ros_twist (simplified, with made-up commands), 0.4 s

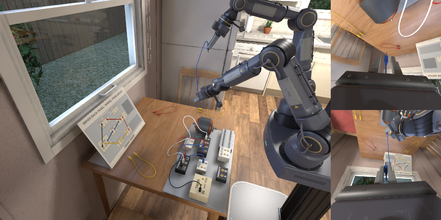R 552 -134 559, 44 13 -89, -29 96 0, 11. L 570 -103 244, 52 -41 -74, 63 78 1, 28. Base. Camera 415 902 837, 28 -78 -56, -94 -35 2

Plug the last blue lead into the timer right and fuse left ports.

right_twist: {linear: {x: 0.000, y: 0.000, z: 0.000}, angular: {x: 0.00, y: 0.00, z: 0.00}}
right_gripper: {position: 0.000}
left_twist: {linear: {x: 0.006, y: -0.004, z: 0.001}, angular: {x: 0.00, y: 0.00, z: 0.00}}
left_gripper: {position: 0.028}
cmd_vel: {linear: {x: 0.000, y: 0.000}, angular: {z: 0.000}}
